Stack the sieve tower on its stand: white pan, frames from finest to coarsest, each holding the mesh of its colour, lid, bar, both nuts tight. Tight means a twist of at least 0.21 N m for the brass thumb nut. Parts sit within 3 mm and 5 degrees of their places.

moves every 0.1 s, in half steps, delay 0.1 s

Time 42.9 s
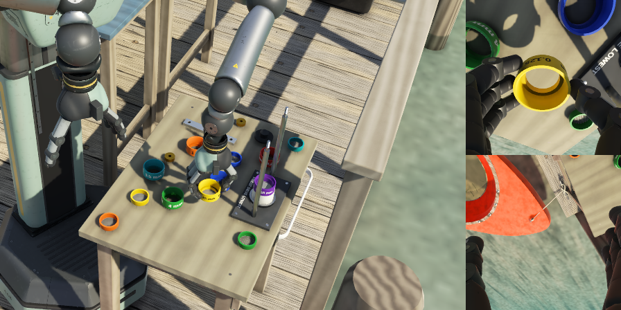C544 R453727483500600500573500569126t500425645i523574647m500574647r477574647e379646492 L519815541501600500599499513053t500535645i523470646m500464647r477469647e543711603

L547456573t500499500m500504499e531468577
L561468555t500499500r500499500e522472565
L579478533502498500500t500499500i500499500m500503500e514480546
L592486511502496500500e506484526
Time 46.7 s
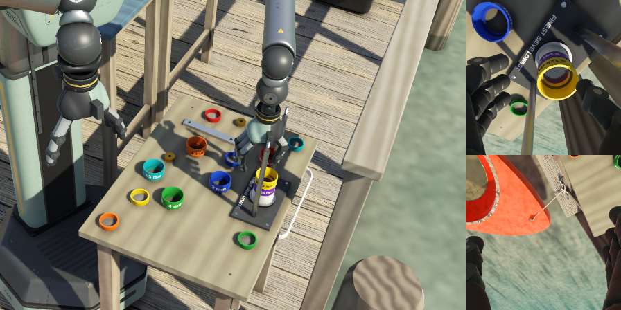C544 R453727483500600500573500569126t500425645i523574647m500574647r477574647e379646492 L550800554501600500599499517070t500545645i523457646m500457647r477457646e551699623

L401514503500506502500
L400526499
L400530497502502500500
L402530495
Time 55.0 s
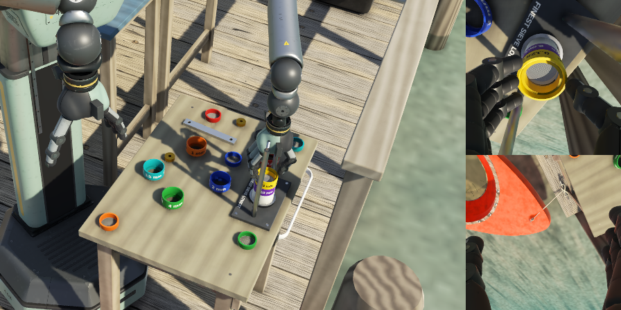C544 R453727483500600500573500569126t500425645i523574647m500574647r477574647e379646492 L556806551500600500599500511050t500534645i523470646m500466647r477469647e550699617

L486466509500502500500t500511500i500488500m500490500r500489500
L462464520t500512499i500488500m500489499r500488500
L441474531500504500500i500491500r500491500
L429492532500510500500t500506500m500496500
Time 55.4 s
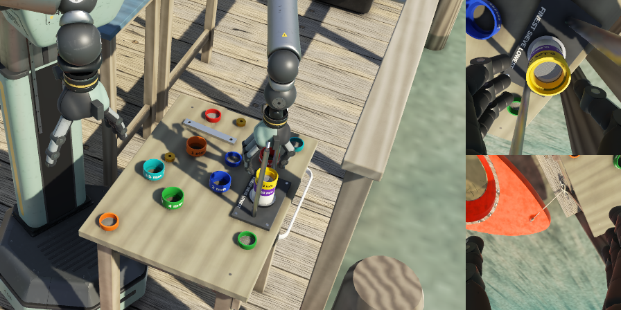C544 R453727483500600500573500569126t500425645i523574647m500574647r477574647e379646492 L552800553500600500599500510070t500544645i523458647m500456647r477458647e551696621

L431508533500514500500t500503500m500499500
L452522538502510500500
L474530549502506500500
L500536570500498502500e508512553
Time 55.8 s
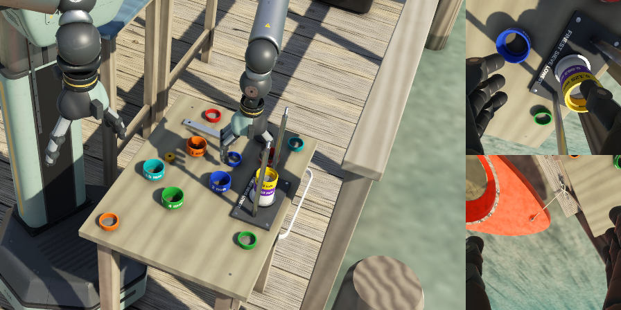C544 R453727483500600500573500569126t500425645i523574647m500574647r477574647e379646492 L539801561500600500600500502080t500549645i523453647m500452647r477452647e552697626

L521540585500492502500
L541542588500492500500
L557540581500492500500
L571536566500490500500
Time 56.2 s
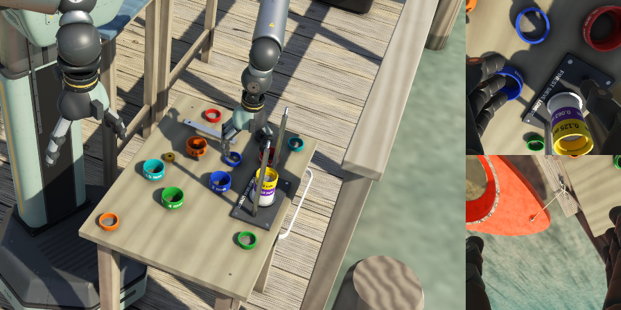C544 R453727483500600500573500569126t500425645i523574647m500574647r477574647e379646492 L542809575500600500600500505080t500549645i523453647m500452647r477452647e554701640

L576532551500490500500
L568526533500494500500
L552516516500496500500e501504494
L527506508e500498492
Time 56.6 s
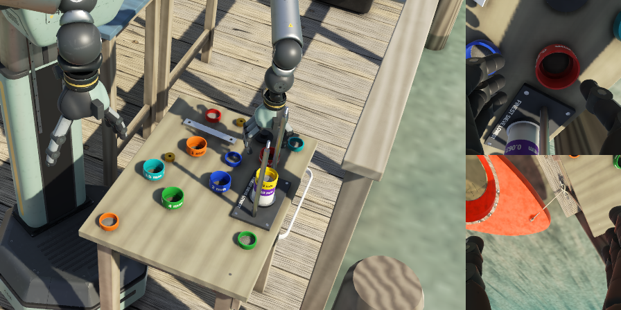C544 R453727483500600500573500569126t500425645i523574647m500574647r477574647e379646492 L559818588499600500599501512080t500549645i523453647m500452647r477452647e553704650

Re505498497
hold
L496500501
hold
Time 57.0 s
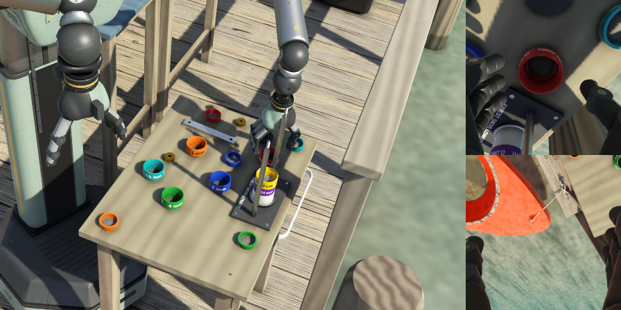C544 R453728483500600500573500569126t500425645i523574647m500574647r477574647e379646492 L563819589499600500599501513080t500549645i523453647m500452647r477452647e553704650

hold
L496498499
L497498497
hold
hold
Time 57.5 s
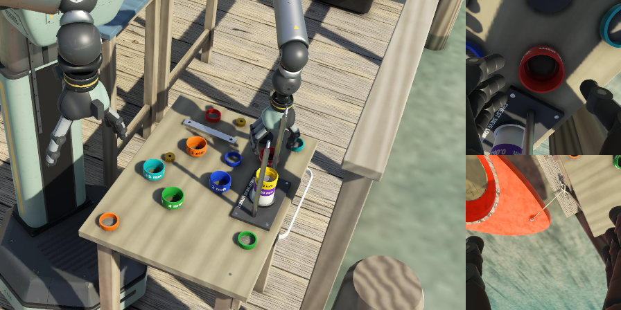C544 R453727483500600500573500569126t500425645i523574647m500574647r477574647e379646492 L563819589499600500599501513080t500549645i523453647m500452647r477452647e553704649

hold
L496516501t500496500i500504500m500504500r500503500
L494532501t500492500i500507500m500507500r500507500e501512480
L496532501t500489500i500510500m500510500r500510500
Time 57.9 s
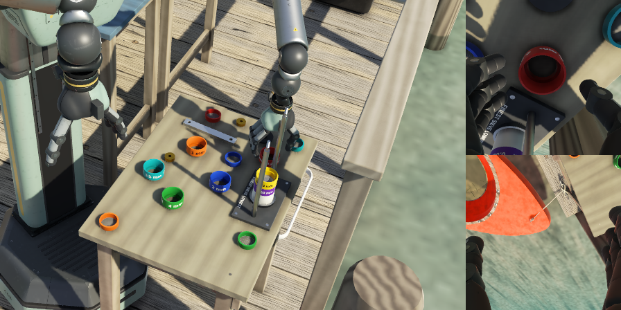C544 R453727483500600500573500569126t500425645i523574647m500574647r477574647e379646492 L563820589499600500599501513078t500549645i523453647m500452647r477453647e553705649

L498524500t500490500i500511500m500511500r500511500
L498520501t500496500i500505500m500505500r500505500
L498514500t500496500i500504500m500505500r500505500
Lt500498500i500501500m500501500r500501500
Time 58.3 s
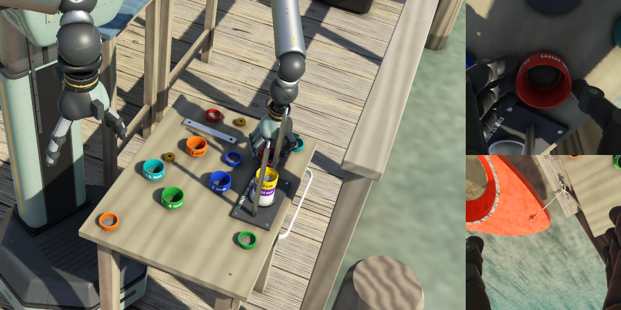C544 R453727483500600500573500569126t500425645i523574647m500574647r477574647e379646492 L562827589499600500599501513058t500539645i523464647m500463647r477464647e553708646

L498500501t500493499i500504499m500503499r500503499
Lt500499500i500501500m500501500r500501500
Lt500496500i500502500m500503500r500502500
Lt500492499i500503500m500506500r500504500
L498494500
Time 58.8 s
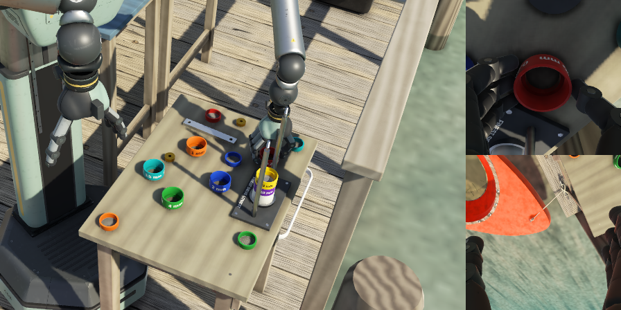C544 R453727483500600500573500569126t500425645i523574647m500574647r477574647e379646492 L562828589499600500599501513054t500536645i523467646m500464647r477466646e553708646

L490480500i500504500m500507500r500504500
L478462497t500495499m500507499
L458446488t500498500i500501500m500507499r500501500
L438438477500502498500i500499500m500506499r500499500
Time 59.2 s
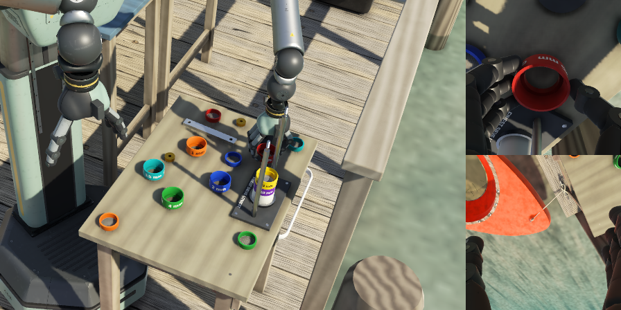C544 R453727483500600500573500569126t500425645i523574647m500574647r477574647e379646492 L559823588499600500599501513053t500534645i523470646m500463647r477470646e553706647

L431436461500504498500t500499500m500505499
L436440450500504500500e503472460
L443440437500504502500t500499500i500499500r500499500
L455440430501504502500m500504500
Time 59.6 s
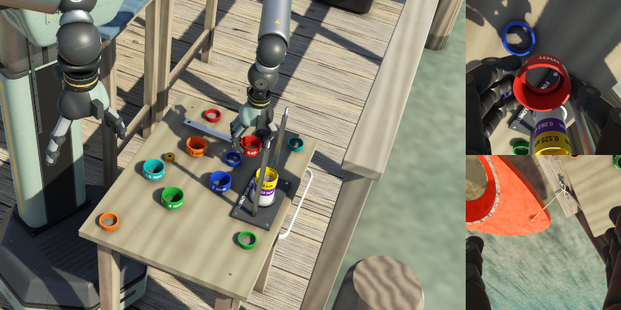C544 R453727483500600500573500569126t500425645i523574647m500574647r477574647e379646492 L545809579500600500599500510054t500536645i523469646m500464647r477469646e554701644

L470440425500504500500r500499500
L487442423i500499500
L510452432500500500500
L531466446500496500500
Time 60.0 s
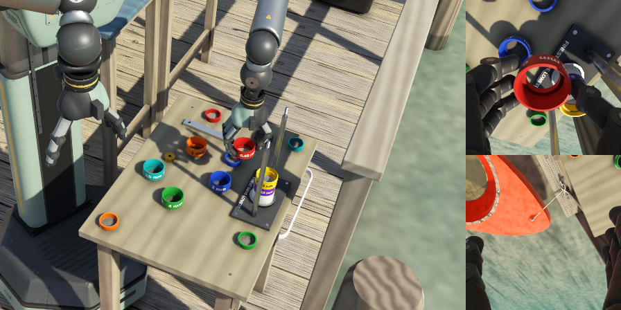C544 R453727483500600500573500569126t500425645i523574647m500574647r477574647e379646492 L540796562500600500600500508054t500536645i523469646m500464647r477469646e553695631

L553486459500492500500
L567502467500492500500
L560516473e491504461
L540522477500498500500e494508466
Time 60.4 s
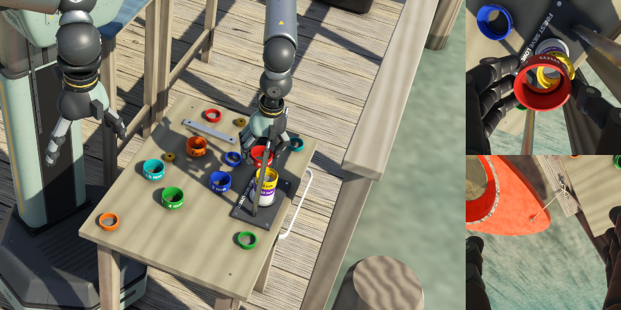C544 R453727483500600500573500569126t500425645i523574647m500574647r477574647e379646492 L550794554500600500599500513054t500536645i523468646m500464647r477468646e551694622

L517514488
hold
hold
hold
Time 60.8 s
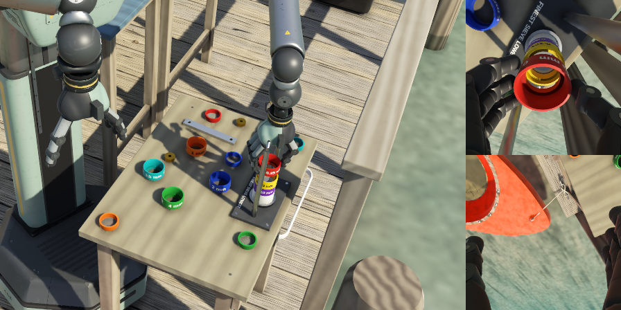C544 R453727483500600500573500569126t500425645i523574647m500574647r477574647e379646492 L556798550500600501599500514054t500536645i523468646m500464647r477468646e550695618

hold
hold
L500498502
hold
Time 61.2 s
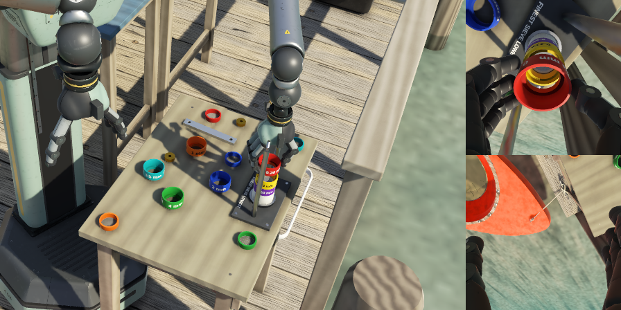C544 R453727483500600500573500569126t500425645i523574647m500574647r477574647e379646492 L556797550500600500599500514054t500536645i523468646m500464647r477468646e550695618

hold
L500510502
L501520502
L500522502
L498520501
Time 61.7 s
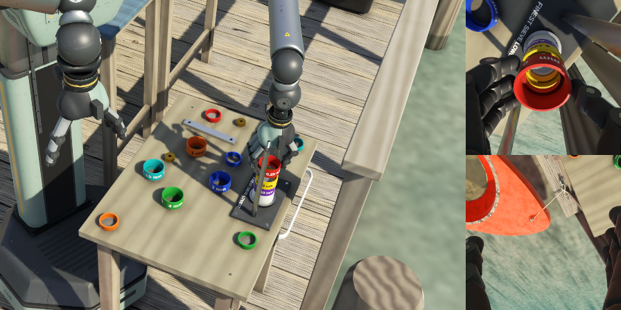C544 R453727483500600500573500569126t500425645i523574647m500574647r477574647e379646492 L556800550500600500599500514054t500536645i523468646m500464647r477468646e550697617

L498516501
L498512501
L500506502
hold
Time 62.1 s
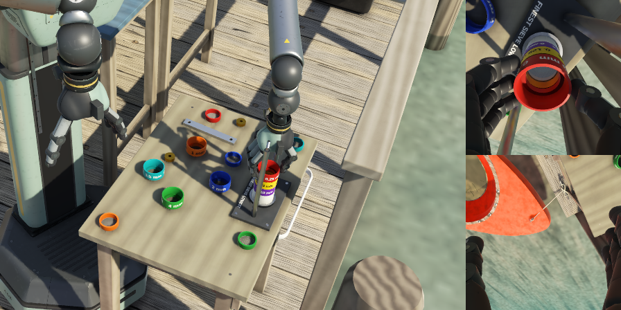C544 R453727483500600500573500569126t500425645i523574647m500574647r477574647e379646492 L556804550500600500599500514054t500536645i523468646m500464647r477468646e550699617

hold
Lt500499500m500502500
L498498501m500501500
Lt500501500m500499500
Li500499500r500499500
Lt500501500i500498500m500499500r500498500
Lt500502500m500499500
Lt500504500i500496500m500497500r500496500
L500494502t500507500i500492500m500494500r500492500
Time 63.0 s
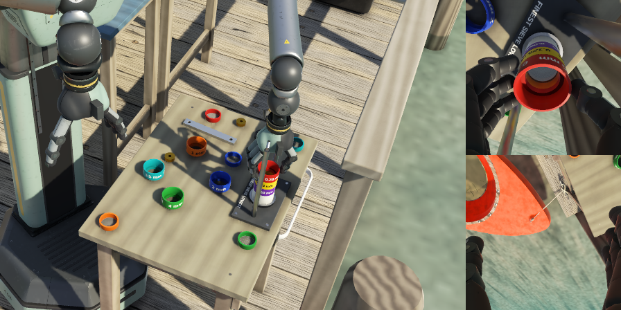C544 R453727483500600500573500569126t500425645i523574647m500574647r477574647e379646492 L556804550500600500599500514057t500537645i523467646m500463647r477467646e550699617

L500476502t500507500i500490500m500493500r500490500
L495456505i500493500m500496499
L481448512
L466452523500502500500
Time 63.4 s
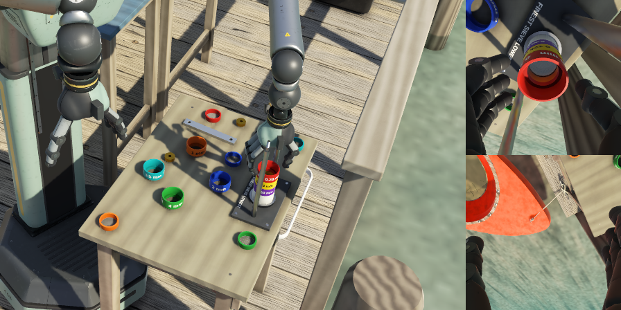C544 R453727483500600500573500569126t500425645i523574647m500574647r477574647e379646492 L556798551500600500599500514070t500544645i523458646m500457647r477458646e550697618

L448472531500508500500
L434492536500514500500e505488524
L429512549500518500500
L434524562500516500500
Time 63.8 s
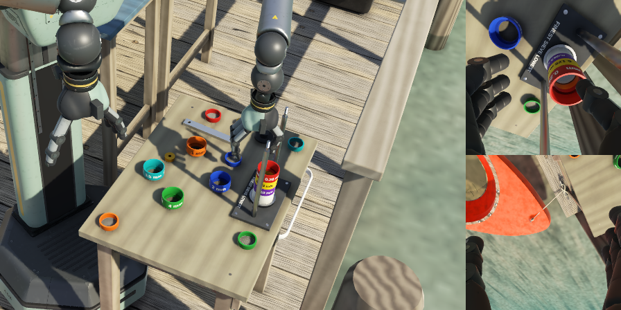C544 R453727483500600500573500569126t500425645i523574647m500574647r477574647e379646492 L545793557500600500600500508070t500545645i523457646m500456646r477457646e551692625

L447532578500510502500
L460532589
L467532595
L473530596500498500500
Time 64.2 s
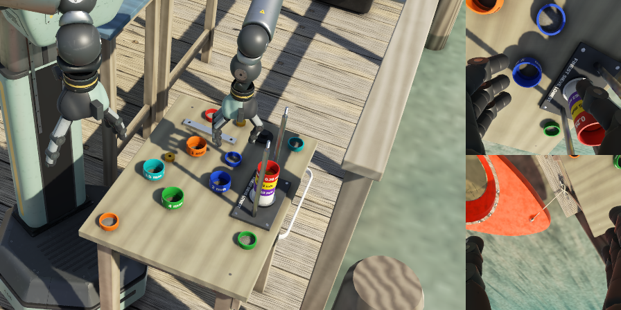C544 R453727483500600500573500569126t500425645i523574647m500574647r477574647e379646492 L534799573500600500600500500071t500545645i523457646m500456646r477457646e553696637

L475532597502496500500e497516573
L475532597502494500500e491514572
L476532595500494500500
L477532595500494500500
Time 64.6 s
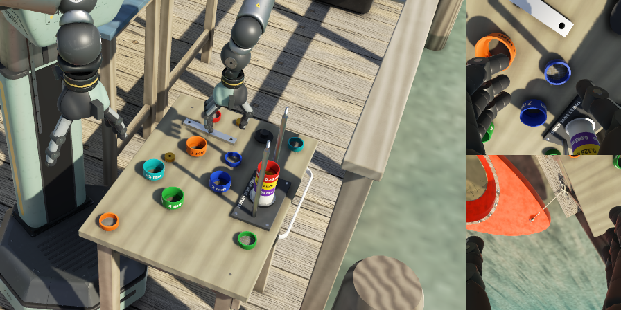C544 R453727483500600500573500569126t500425645i523574647m500574647r477574647e379646492 L528807597500600500600500503071t500545645i523457646m500456646r477457646e553700655

L479534598500492500500
L479532598500492500500
L479532596500492500500
L481530590500492500500
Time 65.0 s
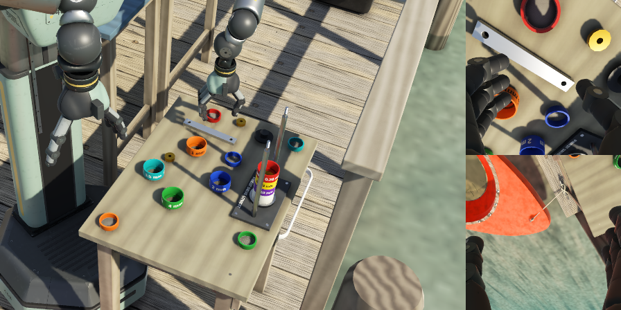C544 R453727483500600500573500569126t500425645i523574647m500574647r477574647e379646492 L525814615500600500600500508071t500545645i523457646m500456646r477457646e547704675

L484524574502494500500
L488516553500494500500
L494506525
hold
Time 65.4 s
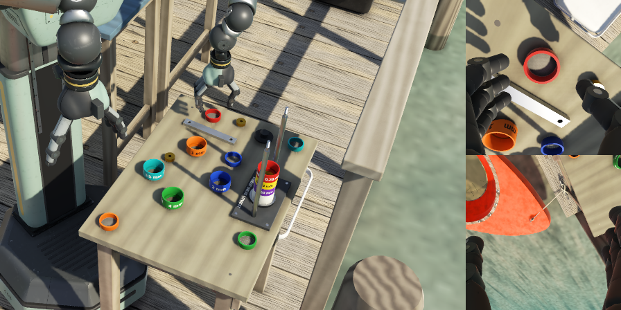C544 R453727483500600500573500569126t500425645i523574647m500574647r477574647e379646492 L522820631500600500599500513071t500545645i523457646m500456646r477457646e539705691

hold
hold
hold
L496520499t500497499i500504500m500504500r500504500
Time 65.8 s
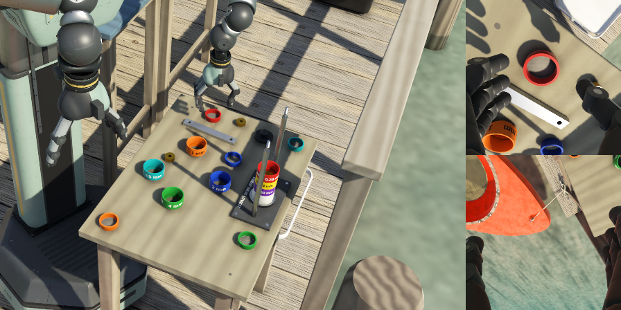C544 R453727483500600500573500569126t500425645i523574647m500574647r477574647e379646492 L522820632500600500599500514071t500545645i523457646m500456646r477457646e538705692

L497540497t500493499i500507500m500507500r500507500
L499538498t500490500i500510500m500510500r500510500
L498528500t500489500i500511500m500511500r500511500e506516485
L498520501t500497500i500501500m500501500r500501500e502514490
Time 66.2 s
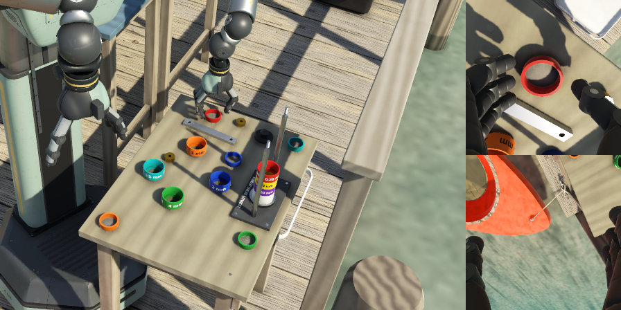C544 R453727483500600500573500569126t500425645i523574647m500574647r477574647e379646492 L522827632500600500599500514056t500538645i523465646m500464646r477464646e540707688

L498514501t500493499i500503500m500503500r500503500e502510492
L498506500t500498500i500502500r500502500e502506492
L498502500t500499500i500501500m500501500r500501500e500504498
Lt500495500i500503500m500503500r500503500e500502500
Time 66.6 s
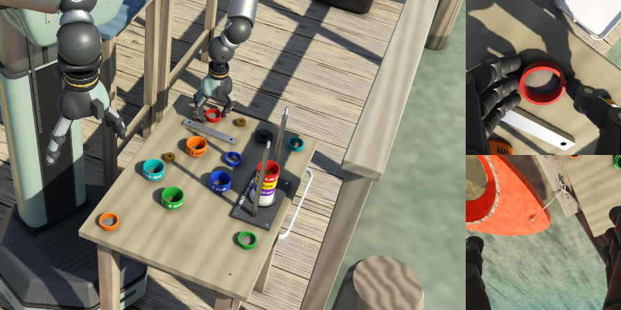C544 R453727483500600500573500569126t500425645i523574647m500574647r477574647e379646492 L521830632500600500599500514047t500533644i523468646m500467646r477468646e541709687

Lt500489498i500505499m500506499r500506499
Lt500487497i500507499m500507499r500507499
L498494500t500491498i500504499r500504499
L500476492i500503500m500509499r500503500
